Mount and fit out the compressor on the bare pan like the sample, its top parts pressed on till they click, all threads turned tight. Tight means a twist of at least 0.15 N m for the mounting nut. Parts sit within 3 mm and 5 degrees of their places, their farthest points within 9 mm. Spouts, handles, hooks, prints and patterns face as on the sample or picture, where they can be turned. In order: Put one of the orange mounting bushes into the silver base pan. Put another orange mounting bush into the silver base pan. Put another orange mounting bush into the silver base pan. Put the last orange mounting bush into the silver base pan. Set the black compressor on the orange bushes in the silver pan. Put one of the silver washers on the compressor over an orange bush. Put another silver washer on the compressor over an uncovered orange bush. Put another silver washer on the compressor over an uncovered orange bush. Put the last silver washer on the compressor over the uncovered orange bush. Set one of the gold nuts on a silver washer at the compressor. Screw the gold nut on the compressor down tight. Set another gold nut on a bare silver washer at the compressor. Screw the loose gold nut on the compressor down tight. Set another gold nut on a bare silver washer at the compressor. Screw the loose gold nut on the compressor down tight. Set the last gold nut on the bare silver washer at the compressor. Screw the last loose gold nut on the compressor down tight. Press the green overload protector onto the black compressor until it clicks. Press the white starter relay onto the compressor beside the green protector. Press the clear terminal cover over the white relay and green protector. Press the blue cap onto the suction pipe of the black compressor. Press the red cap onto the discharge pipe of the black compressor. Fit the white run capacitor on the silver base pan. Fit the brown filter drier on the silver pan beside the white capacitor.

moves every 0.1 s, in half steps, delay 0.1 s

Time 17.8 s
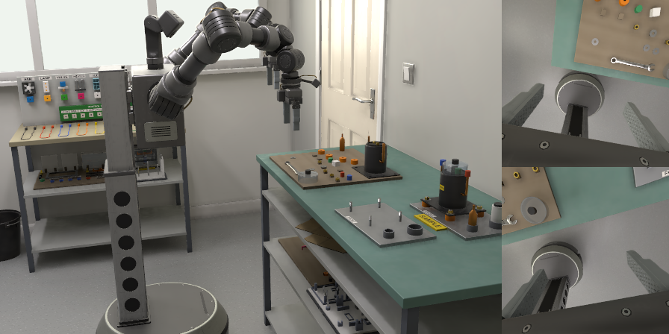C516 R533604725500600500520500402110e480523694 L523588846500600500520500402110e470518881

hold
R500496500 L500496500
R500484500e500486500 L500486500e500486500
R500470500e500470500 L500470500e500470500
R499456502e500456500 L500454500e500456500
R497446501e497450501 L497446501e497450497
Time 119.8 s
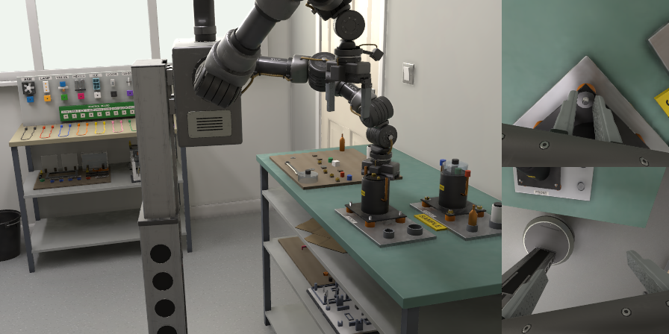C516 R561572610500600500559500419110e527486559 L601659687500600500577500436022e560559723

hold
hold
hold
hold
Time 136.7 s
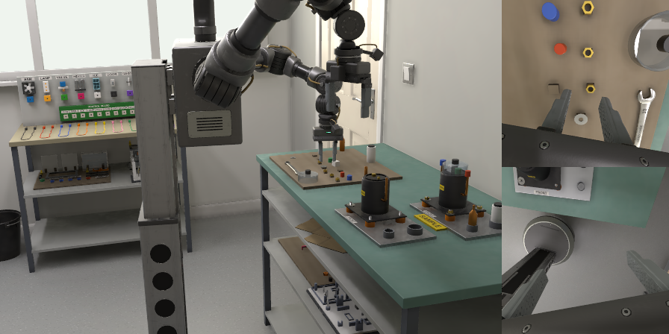C516 R561572610500600500559500419110e527486559 L571653790500600499400500493039e523557817

L498514549500474500500
L498522530500486500500
L499518513500494500500
hold
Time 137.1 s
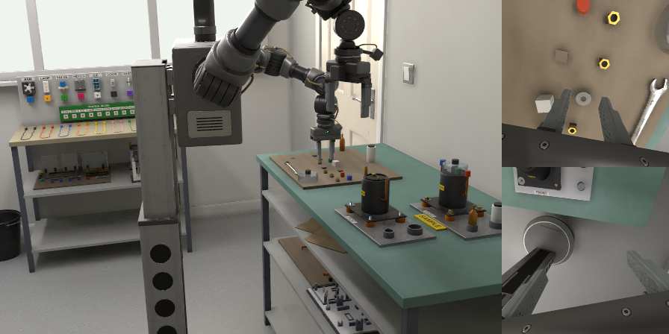C516 R561572610500600500558500419110e527486559 L571656799499600500403499477039e521559819

hold
hold
hold
L497510507e497496501
L494520515501500498500
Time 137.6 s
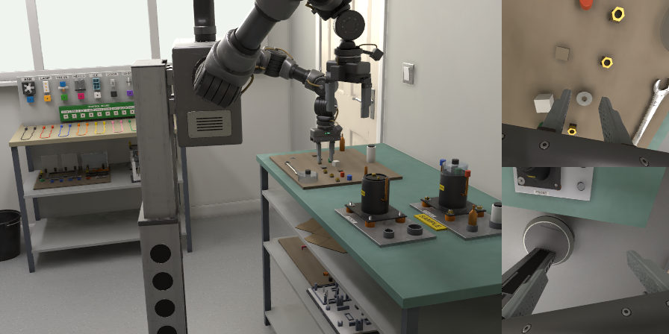C516 R561572610500600500559500419110e527486559 L571656799500600500403500476039e521559819

L494526515
L495524511
L498520506
L499516502
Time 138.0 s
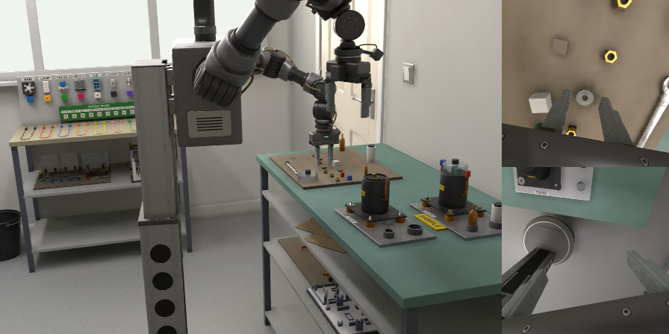C516 R561572610500600500559500419110e527486559 L570661802500600500403500476039e520561819

hold
hold
hold
L498500499500500500480
hold
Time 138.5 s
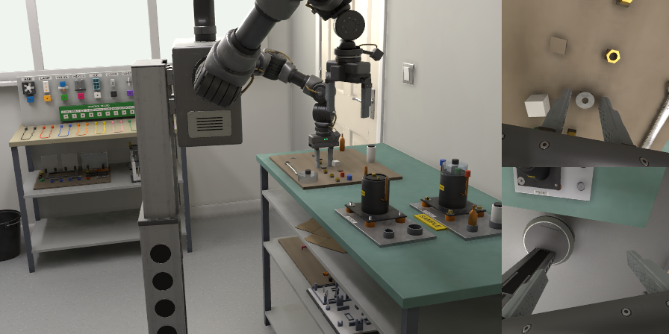C516 R561572610500600500559500419110e527486559 L570662802500600500403500476039e520562819

L500500500
hold
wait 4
L500496500
L500494500
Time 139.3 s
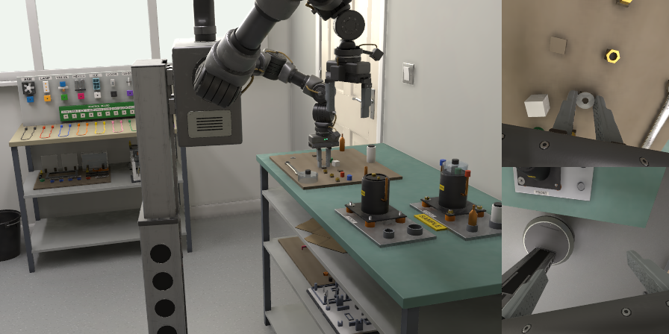C516 R561572610500600500559500419110e527486559 L570663802500600500403500476024e520562819

hold
hold
hold
L500478500
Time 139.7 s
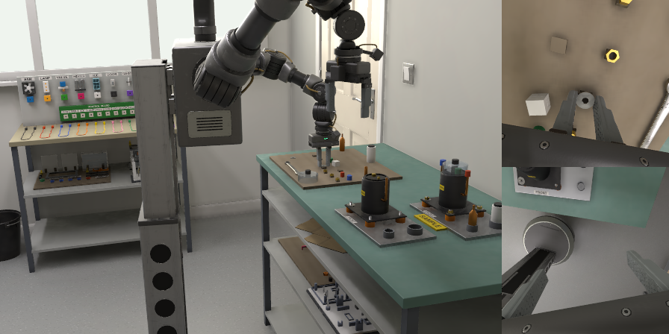C516 R561572610500600500559500419110e527486559 L570662802500600500403500476024e520561819

L501454494
L507436473500502500500
L510432450502504501500
L516430433501506503500
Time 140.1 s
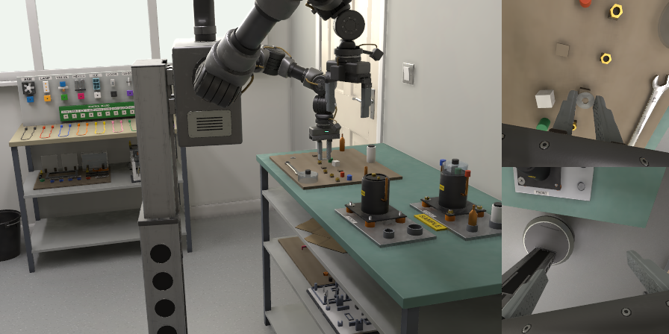C516 R561572610500600500559500419110e527486559 L571651797501600500403501478024e520556819

L519428425499506502500e536454476
L520428424499508502500e541434470
L518428427500508500500e542426463
L516430426500506500500e539422460
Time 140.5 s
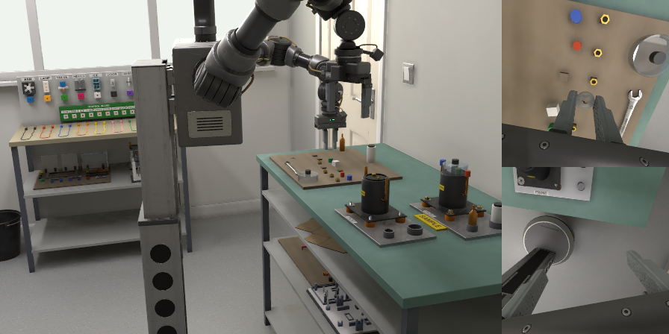C516 R561572610500600500558500419110e527487559 L575637782500600501402500483024e528545813

L515432430500506500500e534436460
L513446438499506502500e528454466
L513456449e525464467
L507478473e516478478
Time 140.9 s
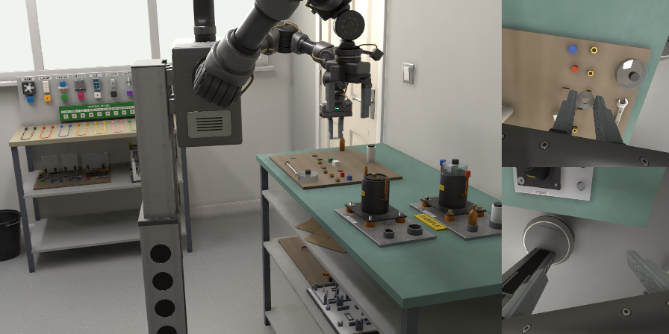C516 R561572610500600500558500419110e527486559 L578625770500600500401500486024e534534806

L504492491
hold
hold
hold
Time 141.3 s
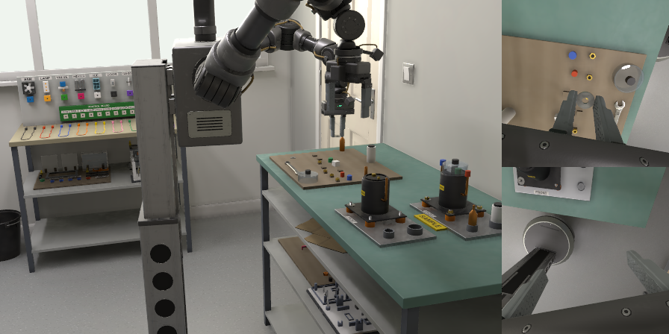C516 R561572610500600500559500419110e527486559 L578624769500600500401500486024e535533805

B500500497
B499500489
B499500476
L499498497 B498500463
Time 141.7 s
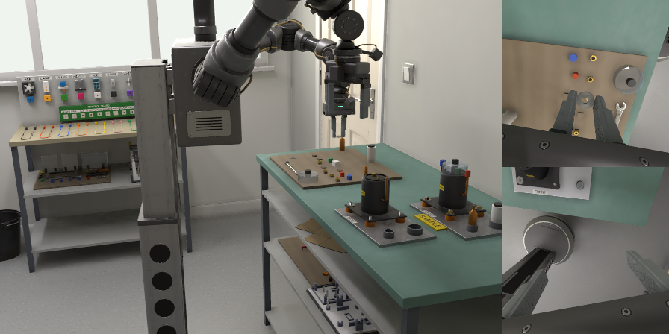C516 R559572607500600500556500417110e523486556 L581624765500600500401500489024e539533802

R498500495 L500498496 B498500451
L501498494501502498500 B497500441
B497500433
B496500427
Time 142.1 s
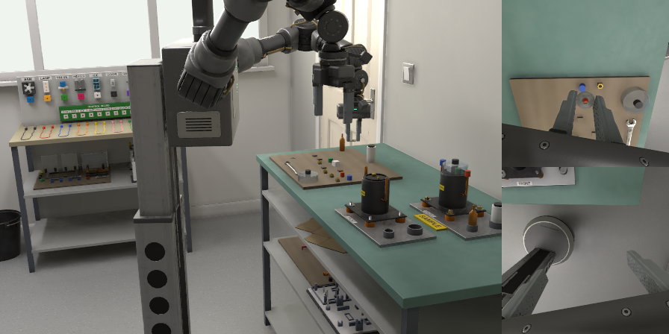C516 R545572591500600500542500409110e502486547 L593624743500600500400500506024e557533787

R496500498 B496500423
L500500500 B496500420
B496500420
B496500422
